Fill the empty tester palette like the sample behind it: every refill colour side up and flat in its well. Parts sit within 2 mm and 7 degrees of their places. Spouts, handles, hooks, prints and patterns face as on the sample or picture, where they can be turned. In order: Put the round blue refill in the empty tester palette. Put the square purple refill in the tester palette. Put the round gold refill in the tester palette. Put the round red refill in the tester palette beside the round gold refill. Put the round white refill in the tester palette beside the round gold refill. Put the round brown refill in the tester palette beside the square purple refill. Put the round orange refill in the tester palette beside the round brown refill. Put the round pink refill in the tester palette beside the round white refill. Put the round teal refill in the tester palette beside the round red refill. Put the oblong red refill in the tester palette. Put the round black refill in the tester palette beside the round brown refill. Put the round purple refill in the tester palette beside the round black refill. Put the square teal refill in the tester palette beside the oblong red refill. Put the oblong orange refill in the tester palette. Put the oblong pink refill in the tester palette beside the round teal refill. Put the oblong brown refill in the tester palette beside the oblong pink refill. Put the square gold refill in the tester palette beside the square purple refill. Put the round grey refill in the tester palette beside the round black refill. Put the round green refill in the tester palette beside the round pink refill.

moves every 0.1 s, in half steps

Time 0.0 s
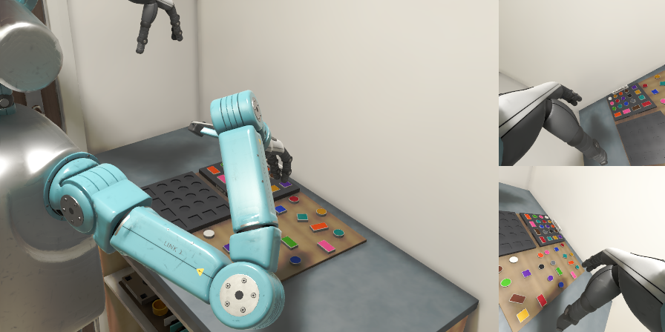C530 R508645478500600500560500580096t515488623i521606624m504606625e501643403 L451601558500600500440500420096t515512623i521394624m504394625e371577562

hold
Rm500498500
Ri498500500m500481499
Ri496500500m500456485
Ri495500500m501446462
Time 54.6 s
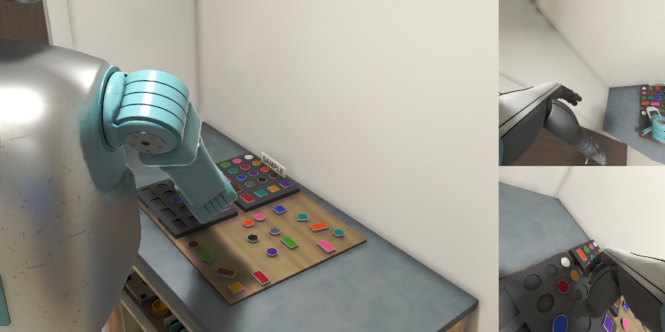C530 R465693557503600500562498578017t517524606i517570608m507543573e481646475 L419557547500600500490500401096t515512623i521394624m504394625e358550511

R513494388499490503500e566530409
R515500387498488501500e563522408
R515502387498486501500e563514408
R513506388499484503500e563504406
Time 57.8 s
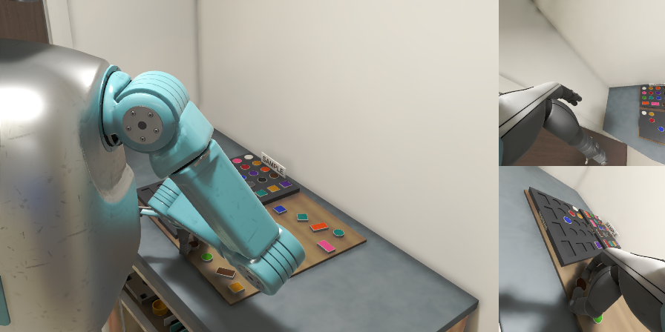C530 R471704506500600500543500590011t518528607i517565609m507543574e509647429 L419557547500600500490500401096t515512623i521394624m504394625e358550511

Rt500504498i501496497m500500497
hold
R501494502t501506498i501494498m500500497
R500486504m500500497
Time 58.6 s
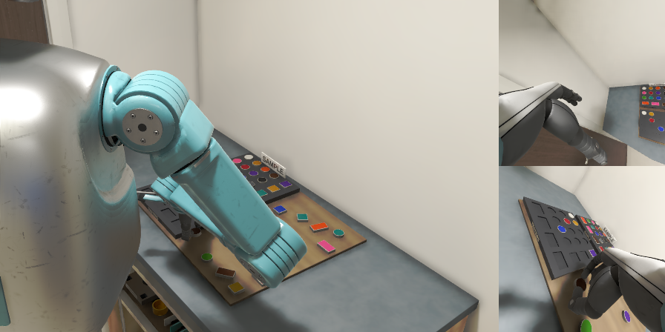C530 R473697513501600500542500591011t518528607i518564608m507543567e510646434 L419557546500600500490500401096t515512623i521394624m504394625e358550511

R517474601500488496500
R521484608499484494500
R520494606499480494500m500501498
R517504597498478492500
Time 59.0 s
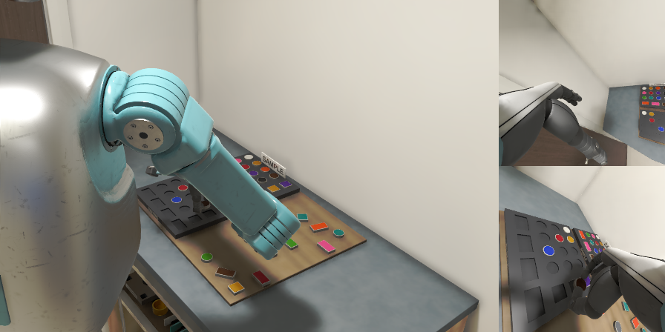C530 R477694534505600499531499595011t518528607i518564608m507544564e508645451 L419557547500600500490500401096t515512623i521394624m504394625e358550511

R514510582498480492500
R513516567501484493500
R509520545500488496500
R505520524501492497500
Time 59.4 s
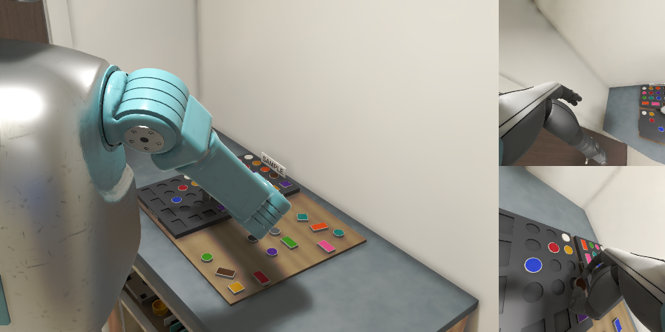C530 R479696548510600499521499598011t518528607i518564608m507544563e505643461 L419557547500600500490500401096t515512623i521394624m504394625e358550511

R501514511
R500508504502498499500
hold
hold
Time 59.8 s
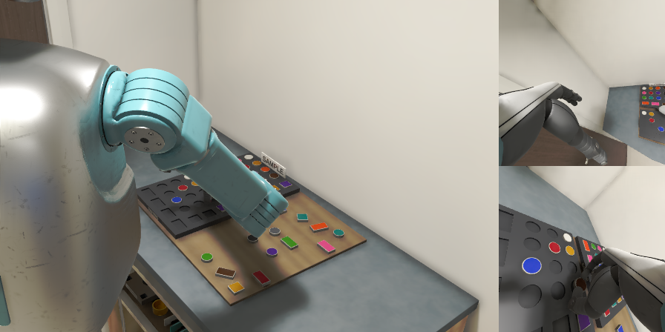C530 R480699550511599500518498598011t518528607i518564608m507544563e504643462 L419557547500600500490500401096t515512623i521394624m504394625e358550511

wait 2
R502504499498500501500
R504508498496500502500
R503508501
R500506500
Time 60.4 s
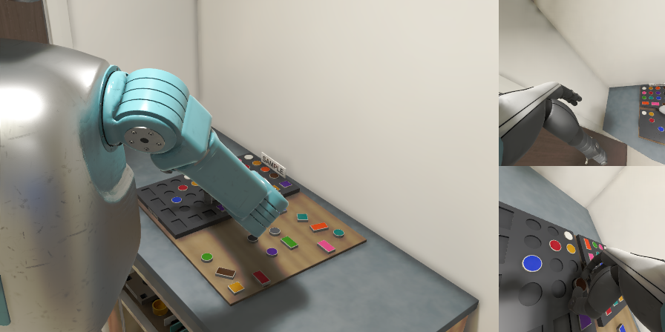C530 R480700550510599498518500598011t518528607i518564608m507544563e504643462 L419557547500600500490500401096t515512623i521394624m504394625e358550511

R498504501
R497504499
R497504499
R497506499
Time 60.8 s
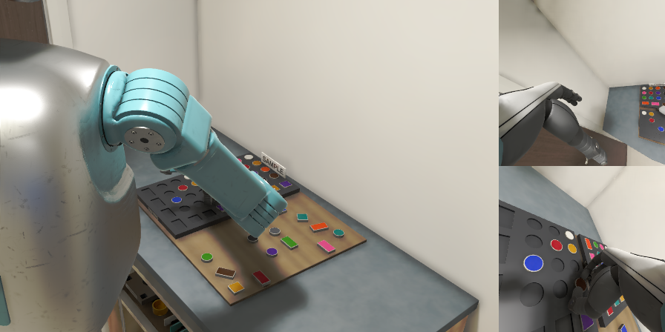C530 R480701550510599498518500598011t518528607i518564608m507544563e504643462 L419557547500600500490500401096t515512623i521394624m504394625e358550511

hold
R500502500
R500502500
hold
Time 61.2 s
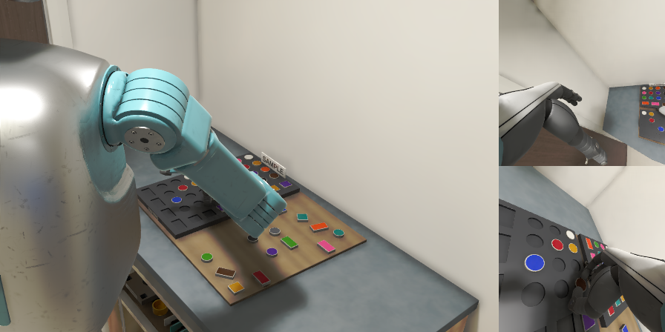C530 R480701550510599498518500598011t518528607i518564608m507544563e503644462 L419557547500600500490500401096t515512623i521394624m504394625e358550511

hold
hold
R500500500501500502500t500503498i500497499
R500500500500500504500t500499500i500499500
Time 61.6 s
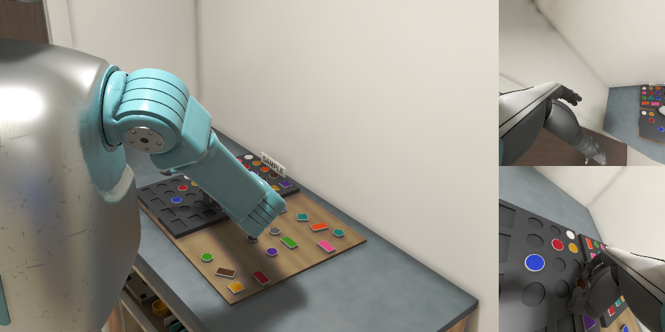C530 R480701550510600499518500598011t518528607i518564608m507544563e503644462 L419557547500600500490500401096t515512623i521394624m504394625e358550511

R502498499501500506500i500501500
R503496501501500506500t500498500i500502500
R504488498t500497500i500503500
R504480496t499497500i499505500m500499504e517490498
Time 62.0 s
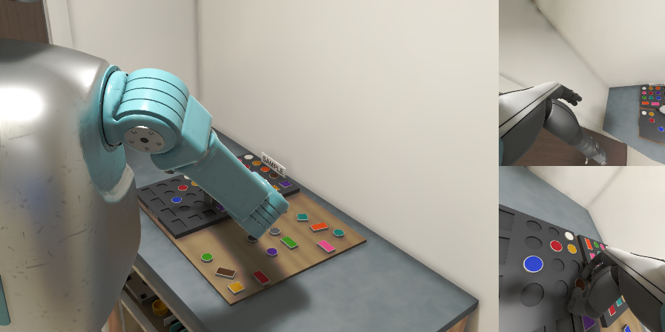C530 R480700550506600499518500598014t518526607i518566608m507544563e505643461 L419557547500600500490500401096t515512623i521394624m504394625e358550511

R516468483m500500506
R532462470m500500506
R553470449501500502500m500500506
R568482435500500504500m500500505
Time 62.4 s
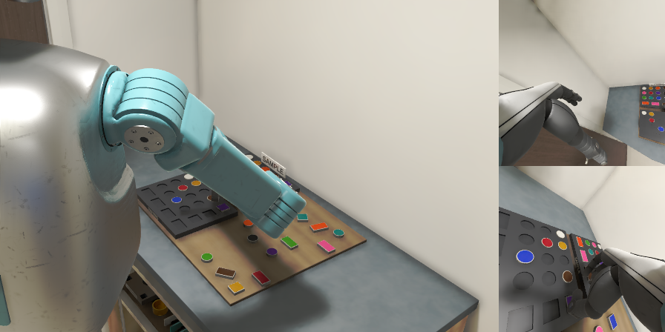C530 R486694544505600499518500598018t517524607i517570608m507544570e513639455 L419557547500600500490500401096t515512623i521394624m504394625e358550511

R571498431500500504500
R564512436500500504500
R551524450500502504500
R538528463500502504500
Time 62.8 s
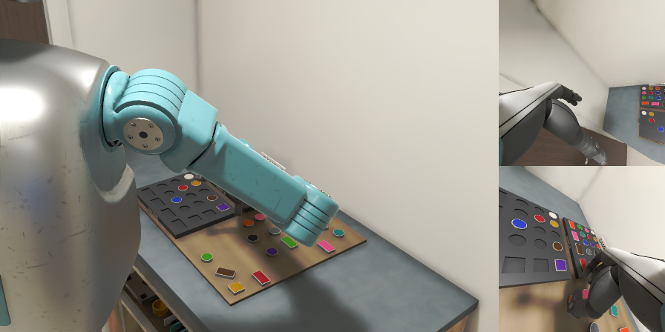C530 R498695532503600500518500598018t517524607i517570608m507544574e524633442 L419557546500600500490500401096t515512623i521394624m504394625e358550511

R523528479500500504500
R511522490
R503514496
hold
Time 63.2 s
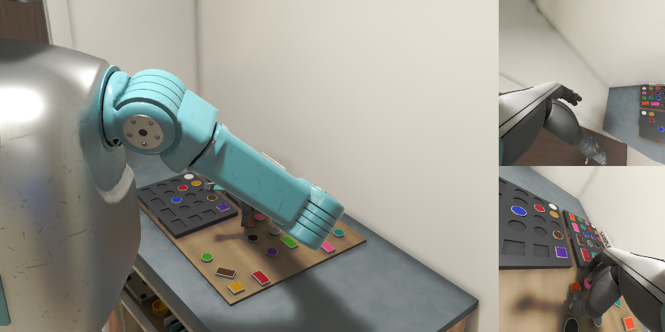C530 R502700528500600500518500598018t517524607i517570608m507544574e525632439 L419557547500600500490500401096t515512623i521394624m504394625e358550511

hold
hold
hold
R502506499
R502512499
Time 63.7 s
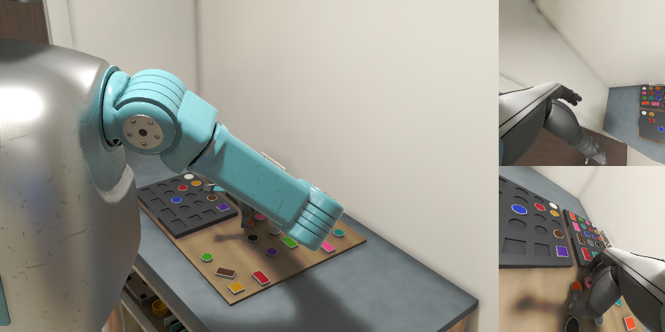C530 R502701528500600500518500598018t517524607i517570608m507544574e525632439 L419557547500600500490500401096t515512623i521394624m504394625e358550511

R501518497
R502518499
R500514500
R500510500
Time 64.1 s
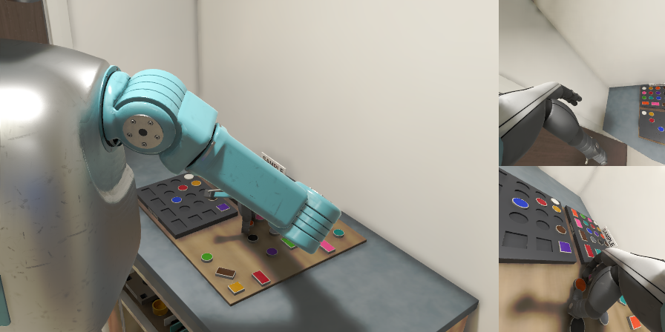C530 R502704528500600500518500598018t517524607i517570608m507544574e523633439 L419557547500600500490500401096t515512623i521394624m504394625e358550511

hold
hold
hold
Rt501505500i501494500
hold
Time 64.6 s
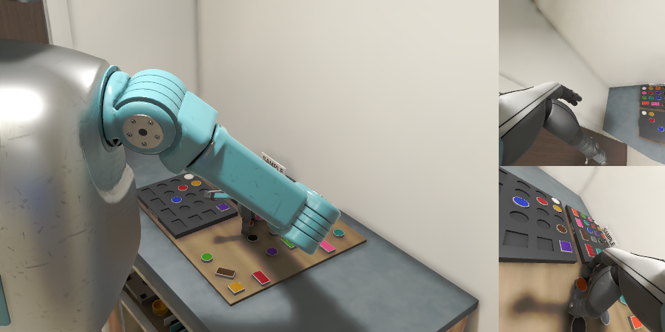C530 R502704528500600500518500598014t518526607i518567608m507544574e523634439 L419557547500600500490500401096t515512623i521394624m504394625e358550511

Ri500494500
Ri501494500
Rt499498499i500498499
Rt499501498i500497498m500500499
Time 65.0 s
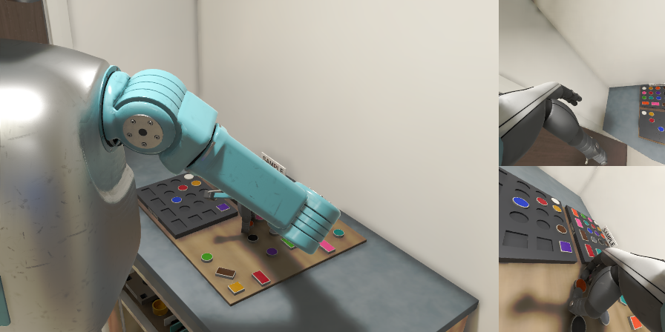C530 R502704528500600500518500598012t517526607i518563608m507544574e523634439 L419557547500600500490500401096t515512623i521394624m504394625e358550511

Rt500505497i501496497m500500497
hold
R498496501t500506498i501494498m500500497
R497486504t500505498i501493497m500500497
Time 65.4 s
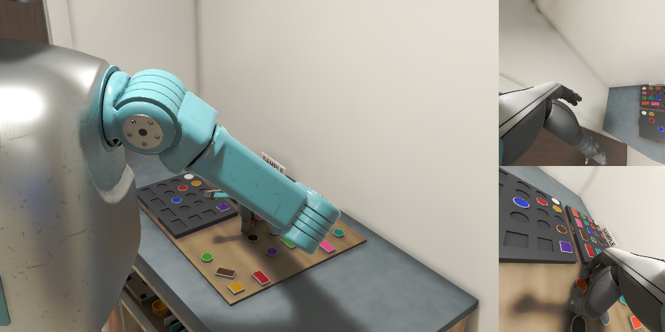C530 R502704528500600500518500598011t518528607i518564608m507544570e523634439 L419557547500600500490500401096t515512623i521394624m504394625e358550511

R492474511m500500497
R481462521m500500497
R463460538501500497500
R446464558m500500497
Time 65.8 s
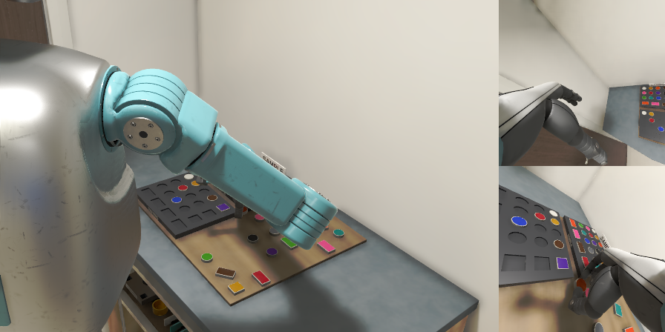C530 R497696534501600500518500598011t518528607i518564608m507544567e522634442 L419557546500600500490500401096t515512623i521394624m504394625e358550511

R433474572500500496500e454528574
R428484579499500494500m500500497
R429494578500500491500
R435502571500500491500
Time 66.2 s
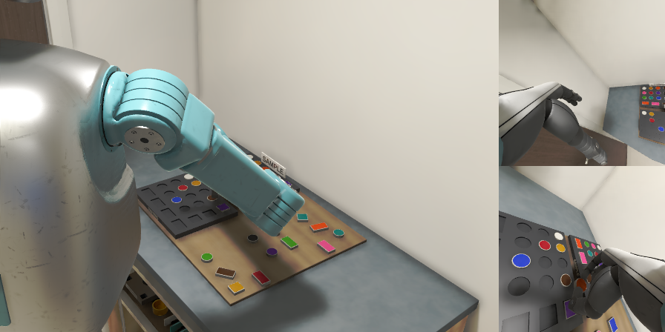C530 R483694550506600500518499598011t518528607i518564608m507544563e511640458 L419557547500600500490500401096t515512623i521394624m504394625e358550511

R444510557500500491500
R455516545499500494500
R471520530500500496500
R485520519501500497500
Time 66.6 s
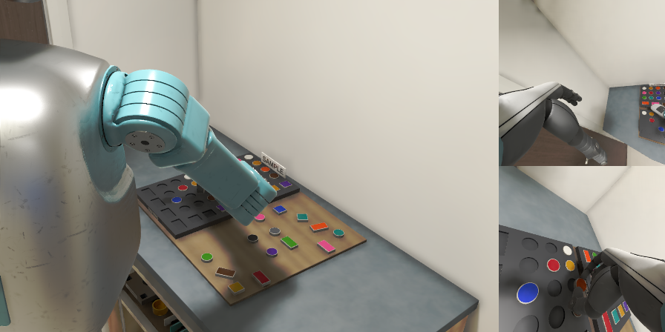C530 R475697558510599499518499598011t518528607i518564608m507544563e499642469 L419557547500600500490500401096t515512623i521394624m504394625e358550511

R493516508
hold
hold
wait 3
R502504499
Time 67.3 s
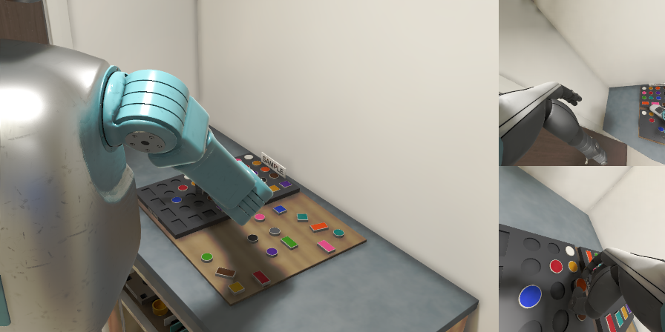C530 R474698559510599499518499598011t518528607i518564608m507544563e498643470 L419557547500600500490500401096t515512623i521394624m504394625e358550511

R502508499
R500508500
R498506501
R497506499
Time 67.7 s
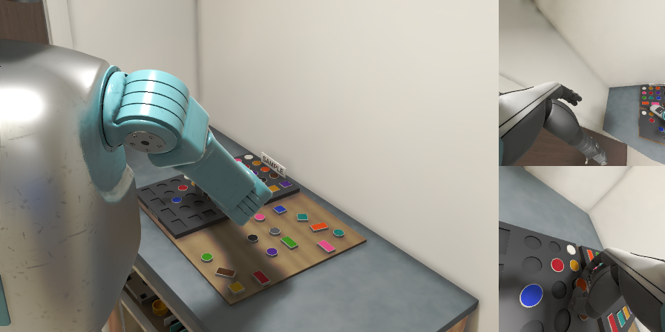C530 R474700559510599499518499598011t518528607i518564608m507544563e497643470 L419557547500600500490500401096t515512623i521394624m504394625e358550511

R497504499
R497504499
R500506500
hold
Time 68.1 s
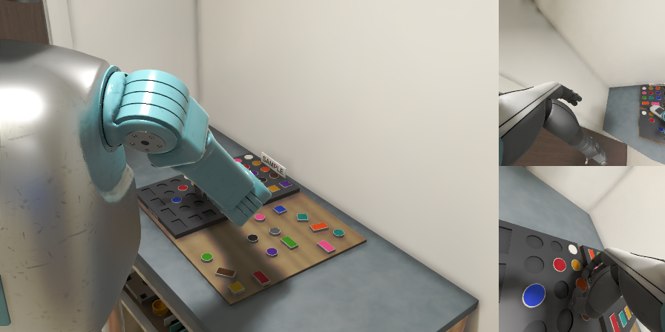C530 R474701559510599499518499598011t518528607i518564608m507544563e497643470 L419557547500600500490500401096t515512623i521394624m504394625e358550511

hold
hold
R500502500
hold
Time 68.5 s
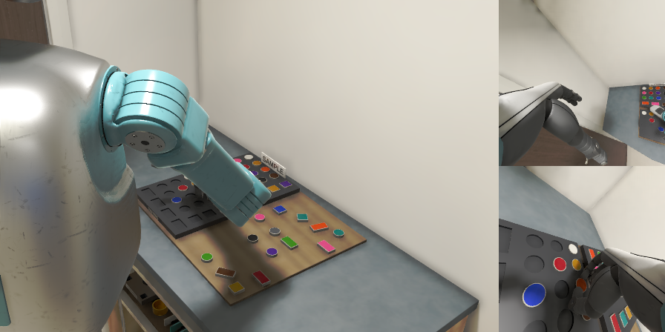C530 R474701559510599499518499598011t518528607i518564608m507544563e497643470 L419557547500600500490500401096t515512623i521394624m504394625e358550511

hold
hold
R500500500501500502500t500503499i500496499
R500500500500500504500t499500500i500499500
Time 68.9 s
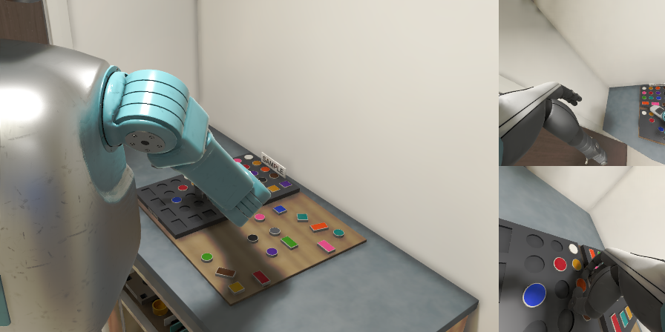C530 R474701559510600499518499598011t518528607i518564608m507544563e497643469 L419557547500600500490500401096t515512623i521394624m504394625e358550511

R502498499501500506500t500499500i500501500
R502496499501500506500t500498500i500502500
R502488499t500497500i500503500
R507480496t500497500i500505500m500499505
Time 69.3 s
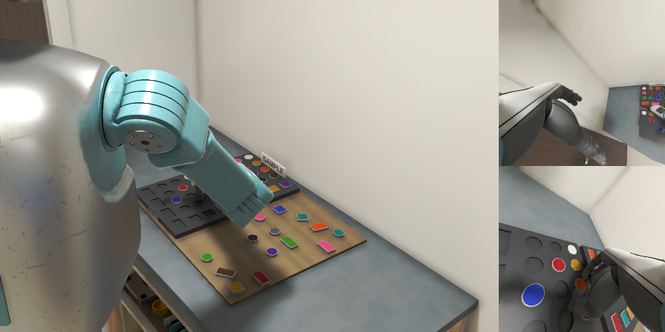C530 R474700558506600500518499598014t517526607i518566608m507544563e498643469 L419557547500600500490500401096t515512623i521394624m504394625e358550511

R522470487i499504499m500500506
R540466473500502500500m500500506
R562470458501506502500m499500506
R577480448499510503500t499500499e564480445
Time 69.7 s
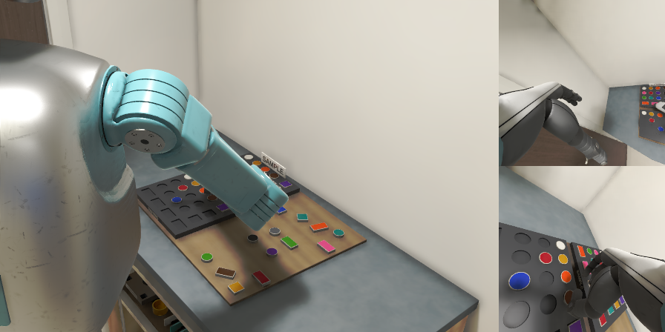C530 R482694553506600500520499598017t518524607i517570607m506543571e506641463 L419557547500600500490500401096t515512623i521394624m504394625e358550511

R587490441500514504500m500500503e565476438
R589500440500518504500m500500502e557476436
R585510442500522504500e546480439
R575516449500522504500
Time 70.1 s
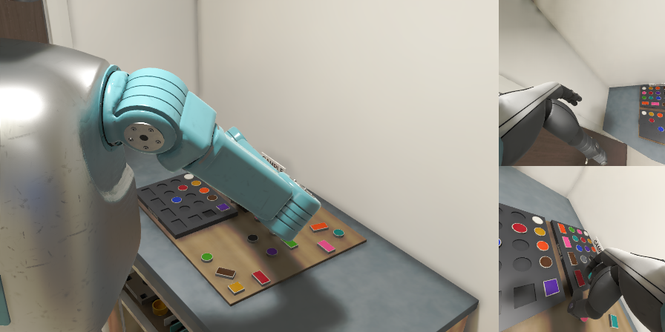C530 R497693542503600500530499595017t517524606i517570607m506543574e518637450 L419557547500600500490500401096t515512623i521394624m504394625e358550511

R560522459500518504500
R544526471501514502500
R527526482501510502500
R513520491500506500500
